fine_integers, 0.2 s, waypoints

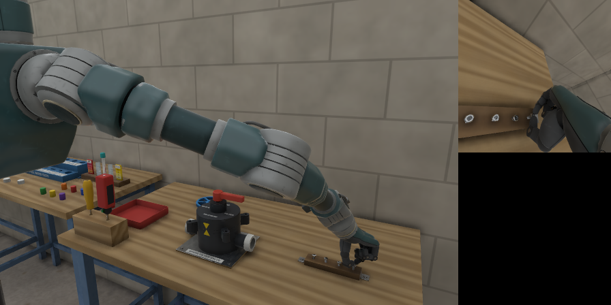R 556 -555 27, -3 -9 -100, 86 -50 2, 0, tips 18 35 106, 19 55 108, 6 43 68, -10 41 60, -21 40 55. Base. Camera -266 -640 538, 84 49 -24, 50 -87 -1
55590,-55485,2654,26702,15305,-1150,0,1817,3486,10605,1858,5519,10839,632,4342,6825,-977,4127,6050,-2136,4033,5520,0,0,0

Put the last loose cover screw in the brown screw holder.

55563,-55509,2299,26704,15303,-1159,40,1796,3670,10520,1858,5419,10839,622,4342,6862,-985,4142,6061,-2103,4034,5525,-2,-1,0
